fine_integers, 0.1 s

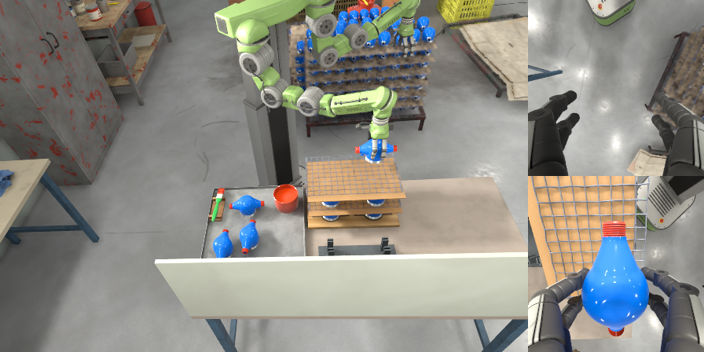R 597 -39 310, -1 0 -100, -71 71 1, 69, tips 19 -43 146, 18 42 146, -18 42 146, -18 -43 146. L 263 645 343, 1 -1 -100, -87 50 -1, 111, tips 18 64 147, 18 -64 146, -18 -64 147, -18 64 147. Base. Camera 1197 -1039 1396, -56 39 -73, 67 73 -12
59746,-3856,30954,11955,-28911,-26,6889,1903,-4310,14644,1842,4179,14626,-1842,4177,14633,-1842,-4338,14632,26317,64519,34269,-15670,27194,-120,11144,1808,6362,14656,1842,-6382,14636,-1842,-6370,14681,-1842,6379,14668,0,0,0

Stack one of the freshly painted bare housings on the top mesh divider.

59695,-3956,30310,11976,-28968,0,5441,1812,-814,13683,2042,-1121,12625,-1642,-1123,12533,-1642,1062,12531,26263,64475,34296,-15666,27188,-141,11171,1802,6377,14652,1842,-6420,14644,-1842,-6402,14674,-1842,6412,14660,-8,3,3
